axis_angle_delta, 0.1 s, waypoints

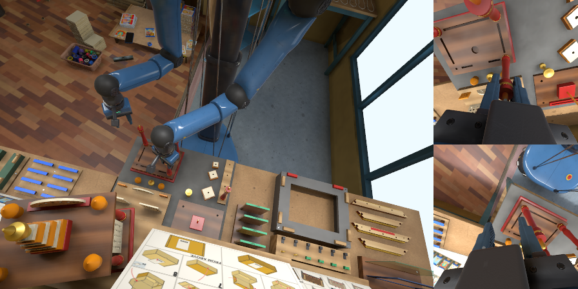R 340 -330 999, 0 -1 -100, -58 81 -1, 43. L 455 -102 968, 0 0 -100, 42 91 0, 23. Base. Camera 764 65 1822, -47 1 -89, -22 97 13

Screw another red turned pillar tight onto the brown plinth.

right position: 0.0 0.0 0.0; rotation: -0.06 0.64 -0.77 0.2
left position: 0.0 0.0 0.0; rotation: 0.26 0.08 0.96 0.1; gripper: 3.4
base: 0.1 0.0 0.0
